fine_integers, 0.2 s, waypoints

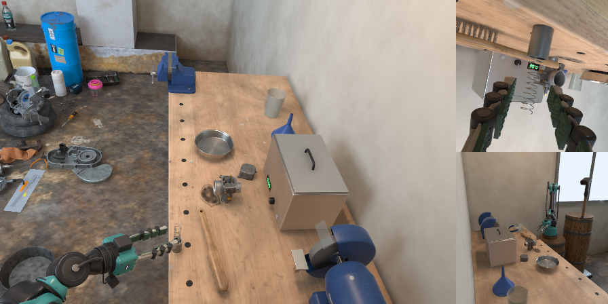R 517 246 87, 81 50 -31, -53 85 0, 40. Camera 513 -301 903, 18 73 -66, 98 -12 13
51659,24626,8690,-5218,18311,3793,4005

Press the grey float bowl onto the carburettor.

49907,23547,9204,-5201,18334,3834,7506
